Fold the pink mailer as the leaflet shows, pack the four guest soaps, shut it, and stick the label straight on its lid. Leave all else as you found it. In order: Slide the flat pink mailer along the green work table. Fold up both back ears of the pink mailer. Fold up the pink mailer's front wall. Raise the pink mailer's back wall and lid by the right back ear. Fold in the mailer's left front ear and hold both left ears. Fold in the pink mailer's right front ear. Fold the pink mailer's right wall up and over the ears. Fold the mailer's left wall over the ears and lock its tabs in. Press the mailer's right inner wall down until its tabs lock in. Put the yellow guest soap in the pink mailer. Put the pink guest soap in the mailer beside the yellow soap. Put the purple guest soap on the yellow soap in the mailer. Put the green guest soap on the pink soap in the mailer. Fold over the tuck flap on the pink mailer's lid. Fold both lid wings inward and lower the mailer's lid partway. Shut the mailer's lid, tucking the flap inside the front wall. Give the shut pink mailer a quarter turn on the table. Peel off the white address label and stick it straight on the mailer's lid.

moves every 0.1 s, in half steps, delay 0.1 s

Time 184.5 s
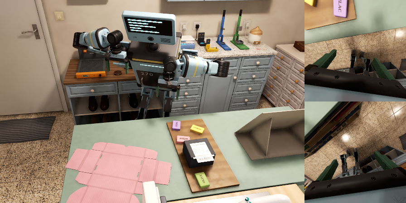C535 R450665566500600499403500523110e389632606 L527690532500600500403500522110e602647546

hold
R500496500e499506492 L500496500e499508498
R500484500e499516479 L500484500e497514492
R500472500e500516472 L500472500e495510491
R501462502498500501500e505508473 L500460500498500501500e493500492
R501454502e507498474 L500452500e492492495
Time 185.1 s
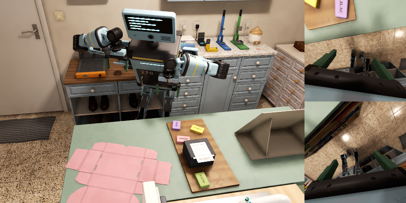C535 R450660566500600499403500523110e389634603 L527685532500600500403500523110e602649545

R501450502e510488479 L500450500e490484497
R500458500e508482486 L500458500e494478500
R500460500e506474493 L500460500e494476502
R501458502e504464501 L500458500e494472502
R501454502e504458505 L501454502498500501500e495468504
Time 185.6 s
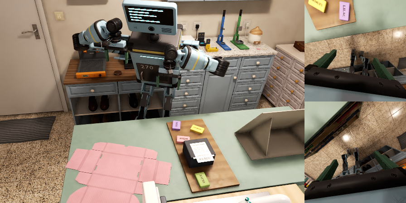C535 R450648566500600498403500524110e391630598 L527673532499600499403500522110e600644544

R500456500e503456508 L501456502e496466506
R500456500498500501500e503454509 L500456500e494464507
R500456500e503456509 L500456500e495464508
R502456499e506456511 L500456500e495462510
R502460499e506458511 L500460500e495466510
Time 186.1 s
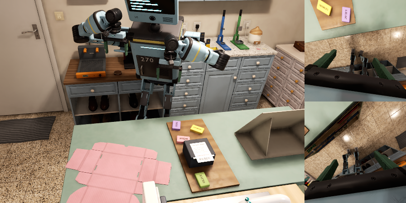C535 R450634567500600498403500524110e392618600 L527659533499600498403500522110e598634546

R500468500e504466511 L500468500e493472511
R499476498502500499500e503468514 L499474498e494474513
R499486496e503474514 L499486496502500499500e496482512
R499502496502500499500 L499504498e496502506
R499504496502500499500 L499506498502500499500
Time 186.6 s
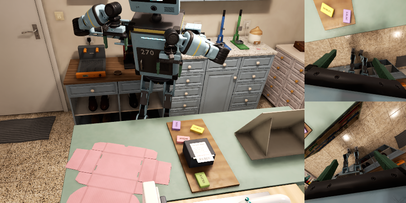C535 R451627566500600499403500523110e393608604 L527652532500600499403500522110e597626549

hold
hold
L501496502
R501498502
R503498501
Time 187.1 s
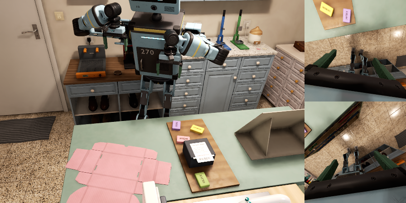C535 R450628566500600499403500523110e393608604 L527653532500600500403500523110e597627549

R505500502501502497500
R512502504502506493500
R517502506504508488500e494500507
R522502509505512485500e495494508
R529502511506516481500e493492511
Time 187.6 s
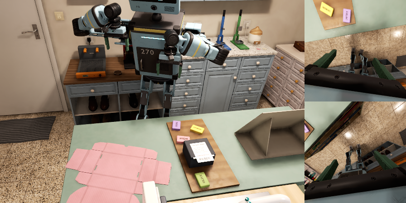C535 R454628567507600502404506528110e393609604 L527653532500600500403500523110e597627549

R536502512509518478500e491494512
R540498515512522474500e491496512
R544498516515526471500e490500512
R550492516518530468500e488498515
R553488517523534464500e487496517
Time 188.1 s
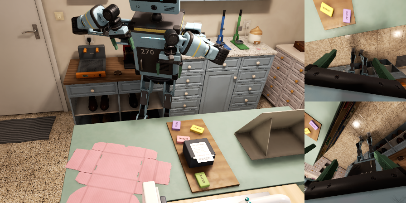C535 R465629571531595508416523549110e391607607 L527653532500600500403500523110e597627550

R555480516529538462500e486494520
R555470512532542460500e486496520
R554462508536546459500e485496523
R549454501542548457500e482498526
R543448490549552454500e482500526
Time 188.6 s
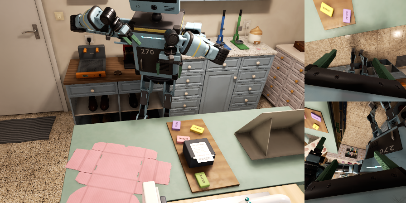C535 R480621574568572514454527584110e387606612 L527653532500600500403500523110e597627550

R537442480554554455500e484498525
R529438468560556455500e486496524
R515436454563558451500e482500528
R500434442565558451500e481500530
R483442432569558449500e482502528
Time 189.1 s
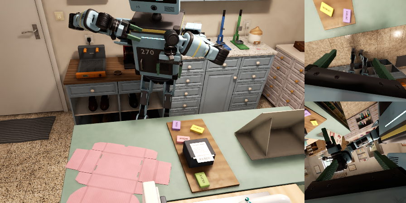C535 R487604565596529497508481598110e383605619 L527653532500600500403500523110e597628549

R468450424572556448500e482504528
R450462416574556445500e482506528
R436474413572556446500e485502529
R423492413571556444500e484504527
R413506419570554442500
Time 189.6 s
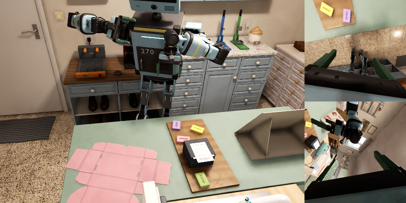C535 R477594545591499459524421556110e379606627 L527653532500600500403500523110e597627550

R402524425569552443500
R399536435565552446500
R397550446562552448500
R398558459558550449500
R400566473554546450500
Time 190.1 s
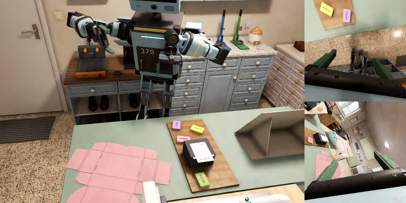C535 R447603525553500415478403486110e375607634 L527653532500600500403500523110e597627550

R409570484549544454500
R417572494545544460500
R427572503540540464500e495506517
R435568509537536467500e495500517
R443562514532534471500e497500514
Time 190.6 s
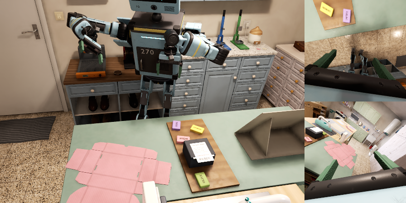C535 R424623522521526406433434467110e373609640 L527653532500600500403500523110e597627550

R454548519527530475500
R464550518525524480500
R473536514518518485500
R479528512513514489500
R486518509508510493500
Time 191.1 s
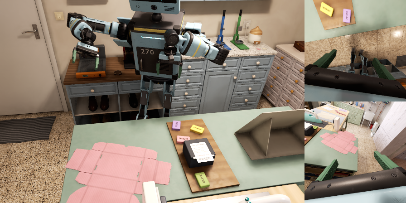C535 R413636527507544410414456473110e372610643 L527653532500600500403500523110e597627550

R495508504
R498502501502502499500
hold
hold
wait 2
L499500503501498502500
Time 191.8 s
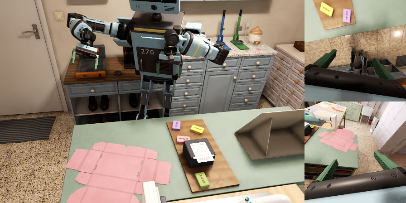C535 R412637528504546411412459474110e372611643 L527653532500600500403500523110e597627550

L494500507503496503500
L489500510507494506500e504496501
L485502516509490512500e510490503
L482500521511486513500e515490505
L480496527514482516500e515488507
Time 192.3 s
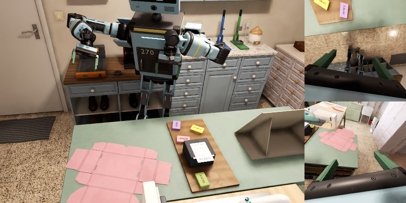C535 R412638527504546411412459474110e372611643 L525653535494600504402494517110e598627550

L475498530518478519500e520488508
L472494534522474520500e520486508
L470488539529470521500e522486509
R500498500e503492501 L465480543532464522500e526482512
L465476543538460522500e526484514
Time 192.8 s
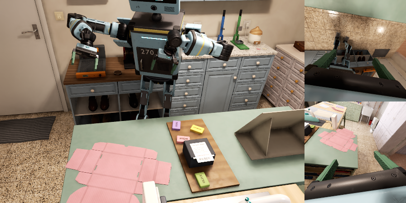C535 R412637527504546411412459474110e372611643 L517651544472594521404474487110e603623552

L464466541545456524500e527482516
L463460537549450524500e532484518
L460454532555446522500e532486518
L463442522561444520500e533484520
L466436511567442520500e534484522
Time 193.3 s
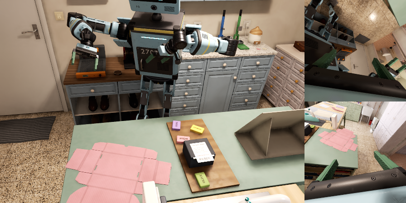C535 R412637527504546411412459474110e372610643 L506640554439569538430474434110e611618556

L469430496573438520500e534486524
L475428479580438520500e534490524
L484430461584436520500e535492526
L494436443586436520500e538492529
L504440430586438520500e534490528
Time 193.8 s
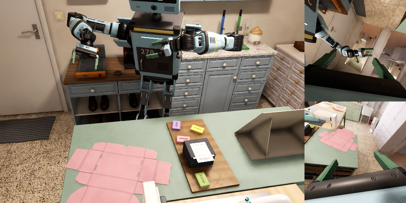C535 R412637527504546411412459474110e372610643 L499621549408528527482530406110e620614563

L517452419589438521500e531496527
L529464411589440523500e531498527
L541478404590440525500e532496529
L553496402588442525500
L562508409584444525500
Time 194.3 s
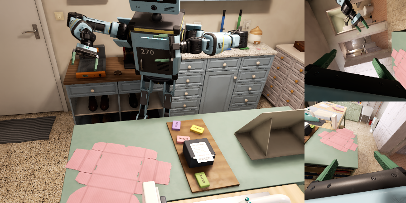C535 R412638527504546411412459474110e372610643 L506611527401503486509588454110e629612571

L569524415580446526500
L574534424576448527500
L577544436571450525500
L575550449566454523500
L571554461559458521500e516504520
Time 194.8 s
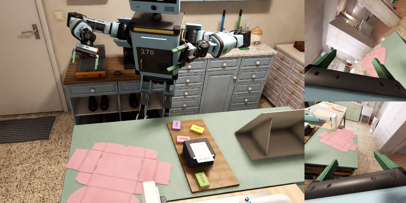C535 R412637527504546411412459474110e372610643 L528620504422510438485593534110e636614578

L566554470552460519500e515502518
Re500504500 L559552481547464517500e512502515
L551550488540470515500e512504515
L542544493532474512500e508506510
L535526498525478510500e506498511
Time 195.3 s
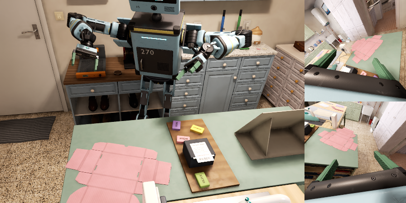C535 R412638527504546411412459474110e372611643 L544634498442529424453565560110e640615582

L525528499522484507500e507502506
L515516501512490504500e504502505
L508510499
L502502499502498499500
hold
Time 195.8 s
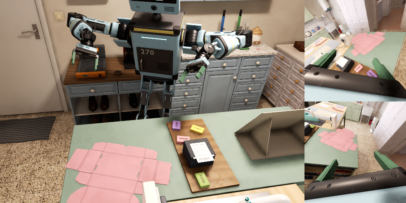C535 R412638527504546411412459474110e372610643 L550639498449537422444555562110e641616584

hold
hold
R518534474510512492482 L488534474512490504482
R537568450520524486463 L478566451525478510463
R545584437525530482500 L474582439529472511500
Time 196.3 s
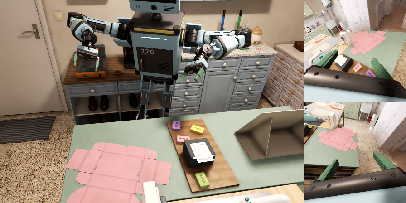C535 R413640526502548413411462477105e373609640 L549641496451539422441551562101e639615582

R543582437524530483465e552488392 L474578441529472511468
R543578444524528483500e558496398 L474574448529472511500e433496439
R545576447524530483475e563508400 L475574449529472511477e428494443
R546572445521530482500e570512406 L472568446528472511500
R544590446525528482477 L474590448531472510477
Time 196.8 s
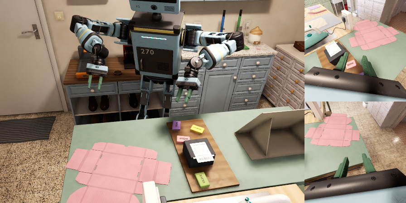C535 R426661509490568427402482497041e388607610 L541662480467556424421527555041e622613564

R544574441524528483500 L474576446529472511500
R546572445522530484478 L473572448529472511478
R545574449522528484500 L474572452529474509500
R542568451520526484500 L477568455526476507500
R526546467513516489500 L485544469517484506500
